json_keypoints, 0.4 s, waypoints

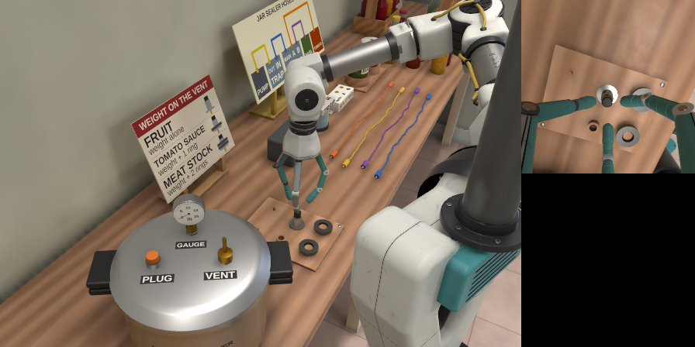R 462 -192 89, 0 -1 -100, -99 -15 1, 38, tips 0 -25 200, 22 13 199, -22 13 200. Camera -148 408 822, 62 -49 -61, -62 -78 0
{"arm": {"points": [462.4, -191.2, 208.5, 490.5, -187.5, 88.4, 433.2, -196.2, 88.7], "thumb": [0.0, -25.1, 199.6], "index": [22.0, 12.7, 199.4], "middle": [-22.2, 12.6, 199.7]}}

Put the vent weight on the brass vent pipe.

{"arm": {"points": [463.9, -191.5, 147.6, 492.6, -187.1, 27.6, 435.1, -195.3, 27.6], "index": [22.0, 12.3, 199.8], "middle": [-21.9, 12.5, 199.7]}}
